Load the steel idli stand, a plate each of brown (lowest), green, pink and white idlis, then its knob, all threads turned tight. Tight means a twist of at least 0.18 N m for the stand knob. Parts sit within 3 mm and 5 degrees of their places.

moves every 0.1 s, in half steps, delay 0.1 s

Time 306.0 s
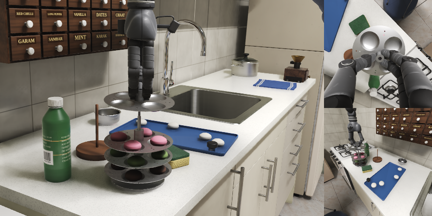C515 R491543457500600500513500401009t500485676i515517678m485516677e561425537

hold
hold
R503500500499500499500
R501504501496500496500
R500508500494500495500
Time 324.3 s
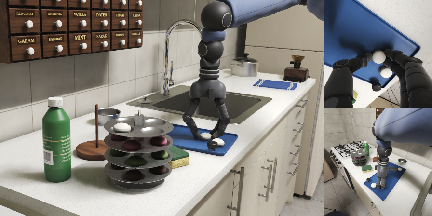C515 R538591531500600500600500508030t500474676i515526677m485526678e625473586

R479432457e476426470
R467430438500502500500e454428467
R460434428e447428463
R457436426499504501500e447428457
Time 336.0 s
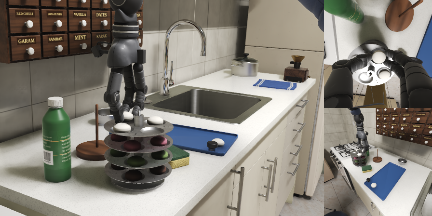C515 R482559465500600500537500593030t500473676i515526678m485526678e552437541

Rt500503499i500497499m500497499
Rt500501500i500499500m500499500
R501496496t500498500i500502500m500502500
Rt500497500i500503500m500503500
Rt500496500i500504500m500504500
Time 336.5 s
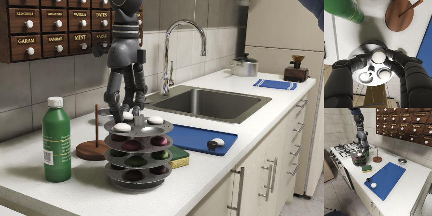C515 R482559465500600500537500593033t500472676i515527678m485527678e552437541

hold
Rt500499500m500503500
hold
R501488499
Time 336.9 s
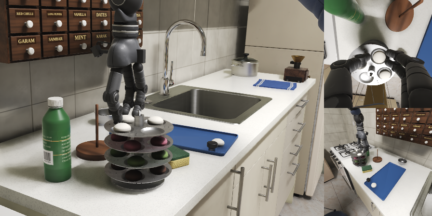C515 R482559465500600500537500593040t500468676i515531678m485530678e552437541

R503466500
R518454510499504499500t500499500
R546456533496510496500i500501500e552504544
R568472553494516492500e567524572
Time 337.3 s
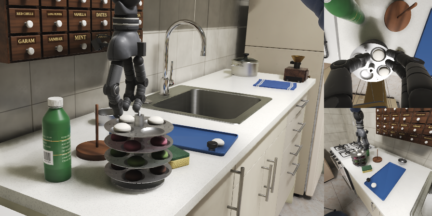C515 R483554466500600499538501592040t500468676i515531678m485531678e556434542

R580488564491520489500t500499500e575540581
R580506567489524485500e575546578
R581520565491526483500e578532566
R578528563491526483500e577534561
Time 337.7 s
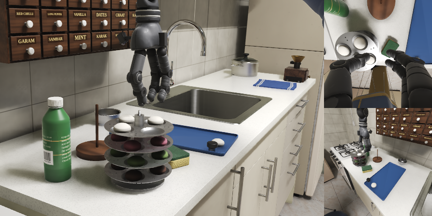C515 R498551478506600492551504586042t500467676i515532678m485532678e572441557

R579534561491526483500e576534556
R578540563492526482500e575536552
R577542561492524482500e569546549
R575544560493524481500e566542543
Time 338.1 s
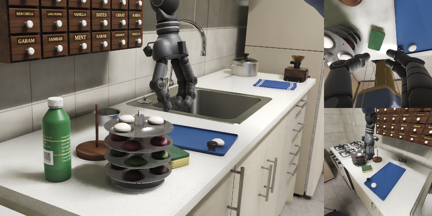C515 R514558491515597483566503575042t500467676i515532678m485532678e589447569

R572546560493524481500e564540539
R572548557496524480500e560530530
R574548559496524480500e559520521
R572548557496522480500e556518518
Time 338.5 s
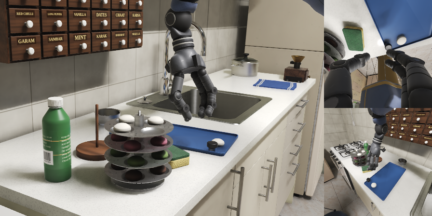C515 R530568504523594474579498562042t500467676i515532678m485532678e603456577

R569550555496520483500e550512513
R559548545499514486500e534504507
R541542532501508493500e520506505
R525528517e507512504
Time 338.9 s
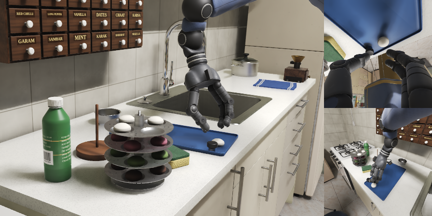C515 R544579515530589466586490550042t500467676i515532678m485532678e614459580

R512512505e500510503
hold
hold
hold
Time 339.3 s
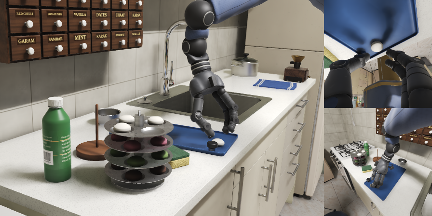C515 R547583518531589466586489549042t500467676i515532678m485532678e616461581

hold
R501510499t500498500i500502500m500502500
R501522499500500500500
R501528499
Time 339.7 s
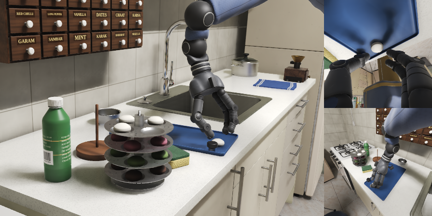C515 R547585518531589467586489549044t500466676i515532678m485532678e616461581

R501524499
R501520499
R501512499
R501504499
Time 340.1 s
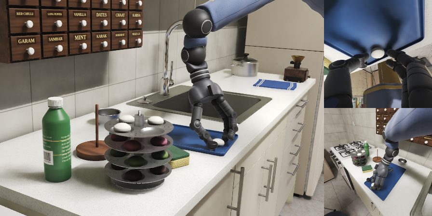C515 R547590518531589467586488549046t500465676i515533678m485533678e613464582

R503500497
hold
R503500497501500499500t500500501
hold
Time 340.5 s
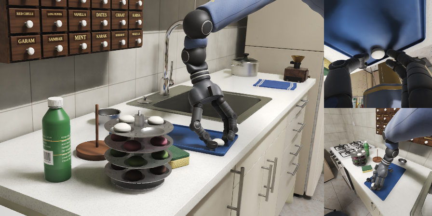C515 R547591518531589466586489549046t500465676i515533678m485533678e613464582

hold
R501500496t500503500i500496500m500496500
R501500496t500512500i500488500m500488500
R500500494t500511500i500488500
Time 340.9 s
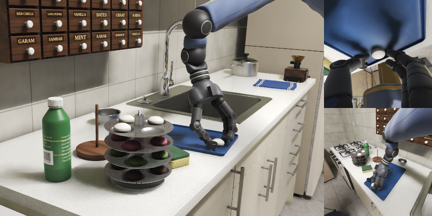C515 R546591518531589467586489549042t500467677i515531678m485531678e613464582

R500498494t500503500i500498500m500498500
R498498493t500503498i500497498m500501499
R498498493i500495498m500501499
R498498493t500505499i500493498m500497499
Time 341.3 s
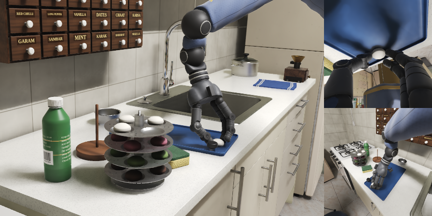C515 R546591517531589467586488549032t500473676i515529678m485525678e611463582

R500494494t500503500i500494499m500499500
R501474496
R498450493
R486430474i500495499
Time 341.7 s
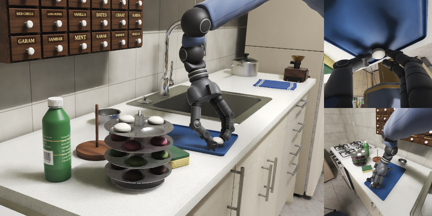C515 R545588516531589467586488549031t500473677i515528678m485524677e611462581

R472422450
R460424431500498500500
R452432422
R449440419499498499500t500504499i500494499m500499500
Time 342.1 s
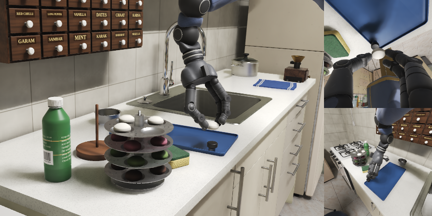C515 R538573506531589468586488550031t500473677i515528678m485524677e607452576

R448444418t500505499
R448446415497498500500t500506498i500493498m500498500
R448446415
R446448413
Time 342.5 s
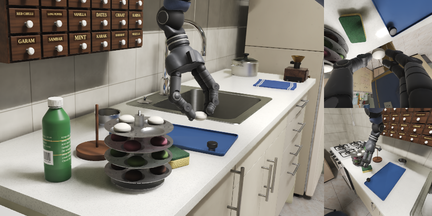C515 R527562489533589468585487551030t500473677i515528679m485523677e594441567

R445452412499500501500i500492498
R443458411499498501500
R443462408e431484454
R442472407
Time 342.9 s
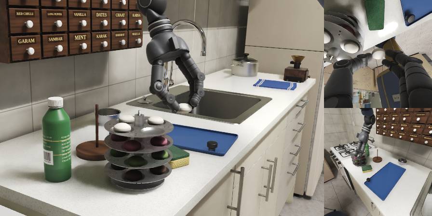C515 R515552471533589469584487553029t500474676i515528679m485522677e580432555

R442482407497500500500
R442496409
R446510419e426512457
R465524444499500501500e438536485
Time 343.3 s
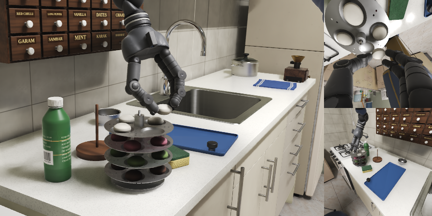C515 R503550453534589469583487553029t500474676i515528679m485522677e564429543

R482532470e455552511
R494532489e474544520
R500524497t500503499i500493498m500501500
R503512497t500502499i500494498m500502500
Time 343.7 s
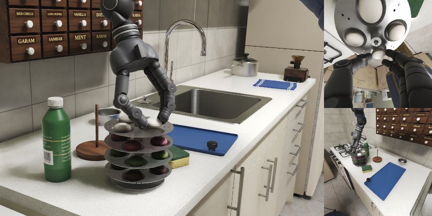C515 R499557447534589469583487554029t500474676i515528679m485522677e554436542

R503502497499500501500
hold
R501498499i500496499
Rt500503499i500497499
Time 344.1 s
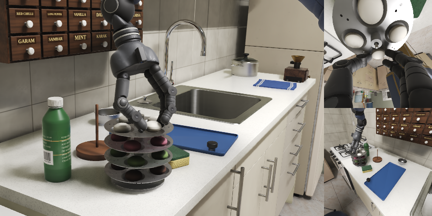C515 R499558447533589468583488554031t500472676i515528678m485524677e554437543

Rt500501500i500499500
Rt500499500i500501500
Rt500497500i500502500m500502500
Rt500496500i500503500m500504500
Rt500496500i500504500m500505500
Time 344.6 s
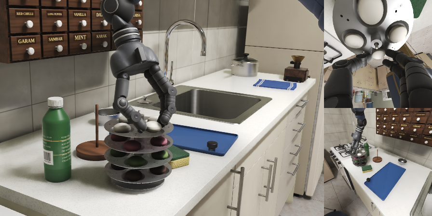C515 R499558447533589468584488554033t500471677i515529678m485524677e554437543

Ri500502500m500504500
Rt500498500m500503500
R501494499
R501476499t500499500
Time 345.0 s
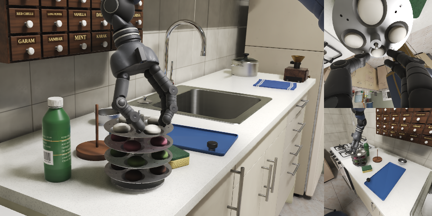C515 R499558447533589468584488554041t500468676i515532678m485529677e554437543

R506460503
R525458528502494504500m500501501
R547472559502486507500e561484534
R561486579500478508500m500501501
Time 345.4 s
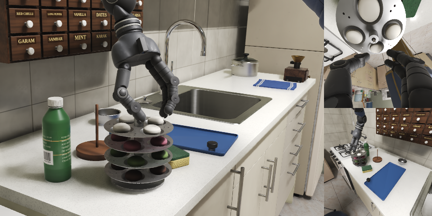C515 R501552449533589469583489555042t500467677i515532678m485530678e559434544

R564498585501472511500m500501500
R564508585502468513500
R564516582502468513500
R562526580503468511500e558504534
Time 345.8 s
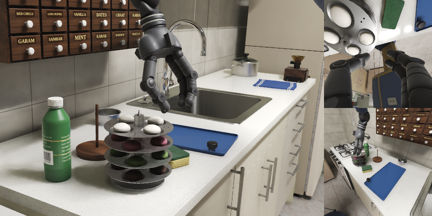C515 R513551467530592474572496569043t500467677i515532678m485531678e575431552

R561534579505466510500e551512536
R559542578505466510500e548516533
R559548575505466510500e548520533
R559552572505466510500
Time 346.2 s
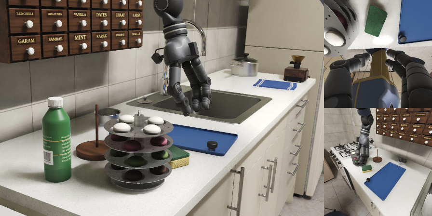C515 R525558484527595482555500584043t500467677i515532678m485532678e587434559

R554558568506466508500
R550566561505468507500
R542570552506474505500
R529562534504484504500
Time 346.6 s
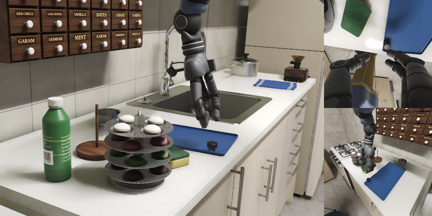C515 R536571499524596490534501594043t500467677i515532678m485532678e596439566

R516550518503492503500
R507528504
hold
hold
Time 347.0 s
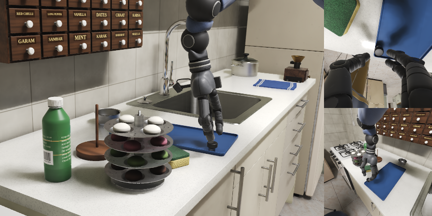C515 R540582504523597493527501596043t500467677i515532678m485532678e595445569

hold
hold
hold
R501512499t500501500i500498500m500499500
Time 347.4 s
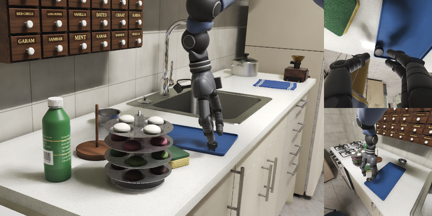C515 R540582504523597493527500596043t500467677i515532678m485532678e595445569

R501524499t500504499i500496499m500497499
R501528499t500501500i500499500m500499500
R503524497t500503499i500497499m500497499
R503518497t500502500i500498500m500498500
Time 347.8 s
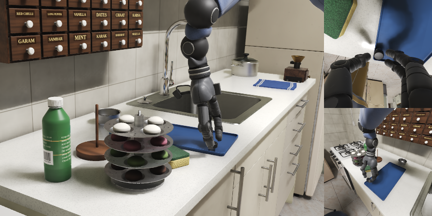C515 R540587504523597493527500596039t500469676i515530678m485530678e593446570

R503512497m500499500
Rt500504499i500496499m500497499
R501500499t500500501i500499500m500500501
Rt500502500i500498500m500498500
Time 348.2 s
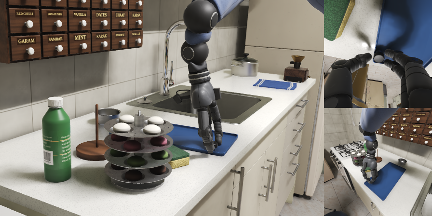C515 R540590504523597493527500596033t500472676i515527677m485528677e591448570

Rt500499501i500501501m500500501
Rt500503500i500497500m500497500
Rt500504500i500496500m500496500
Rt500504500i500495500m500495500
Rt500504500i500496500m500496500
Rt500504500i500495500m500496500
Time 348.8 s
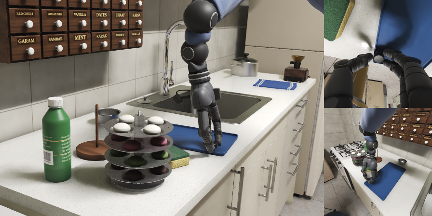C515 R540590504523597493527500596026t500475676i515523678m485524678e591448570

Rt500499500i500499500m500495500
Rt500501500i500499500m500499500
Rt500506498i500496499m500497499
Rt500510497i500494498m500496498
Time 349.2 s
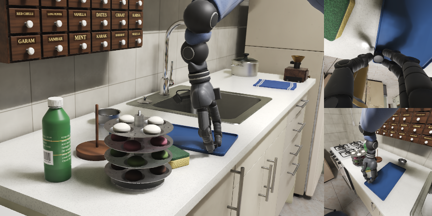C515 R540590504523597493527500596024t500475677i515522678m485521678e591448570

Rt500507497i500495498
R503494497t500507498i500494498m500495498
R501476496e510500504
R498454493e518486498
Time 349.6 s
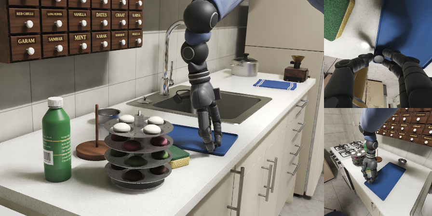C515 R540589504523597493527500596021t500478676i515521678m485521678e591448570

R485434478e508468483
R467422462e488454465
R451422447t500508497i500493498m500494498e468448455
R442428439t500509497m500493498e458448448
